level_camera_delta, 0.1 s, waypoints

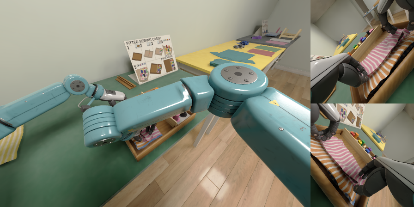R -44 368 224, 4 100 4, 66 -5 75, 31, tips 15 24 124, 21 70 126, 4 70 126. L -166 378 372, 9 99 8, -87 12 -48, 0, tips 17 -42 123, 22 -54 124, 5 -46 117. Base. Head 0 42. Camera 1198, 0 67 74, 100 0 0

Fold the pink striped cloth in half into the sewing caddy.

R500483500497500504499t500500500i500500500m500500500 L500500501t500494498i499507497m500501500 B500500500 E500502
